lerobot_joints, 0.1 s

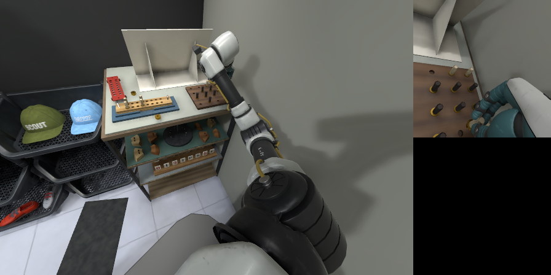R joints 41 52 101 18 -109 51, 480 -570 116, 3 -4 -100, 49 -87 5, 3, tips 15 38 125, 24 56 125, 6 57 125, -10 41 59, -21 41 53. Torso joints 244. Base. Head -46 45. Camera 108 -65 456, 40 -51 -76, -71 -70 9
{"j1.pos": 40.8, "j2.pos": 52.0, "j3.pos": 100.6, "j4.pos": 18.1, "j5.pos": -109.0, "j6.pos": 50.8, "grip.pos": 3, "thumb_x.pos": 15.2, "thumb_y.pos": 38.0, "thumb_z.pos": 124.7, "index_x.pos": 24.1, "index_y.pos": 55.6, "index_z.pos": 125.3, "middle_x.pos": 5.9, "middle_y.pos": 56.7, "middle_z.pos": 125.2, "ring_x.pos": -9.6, "ring_y.pos": 40.8, "ring_z.pos": 58.7, "little_x.pos": -21.5, "little_y.pos": 40.6, "little_z.pos": 53.1, "t1.pos": 244.0, "forward.pos": 0.0, "left.pos": 0.0, "turn_left.pos": 0.0, "pan.pos": -45.8, "tilt.pos": 44.6}

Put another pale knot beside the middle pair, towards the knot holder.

{"j1.pos": 49.6, "j2.pos": 40.6, "j3.pos": 99.1, "j4.pos": 7.8, "j5.pos": -112.8, "j6.pos": 39.5, "grip.pos": 0, "thumb_x.pos": 15.9, "thumb_y.pos": 45.0, "thumb_z.pos": 122.7, "index_x.pos": 23.2, "index_y.pos": 51.9, "index_z.pos": 123.6, "middle_x.pos": 5.8, "middle_y.pos": 53.1, "middle_z.pos": 123.6, "ring_x.pos": -10.6, "ring_y.pos": 41.6, "ring_z.pos": 58.0, "little_x.pos": -21.3, "little_y.pos": 41.0, "little_z.pos": 52.6, "t1.pos": 243.9, "forward.pos": 0.2, "left.pos": 0.0, "turn_left.pos": 0.0, "pan.pos": -45.8, "tilt.pos": 44.7}
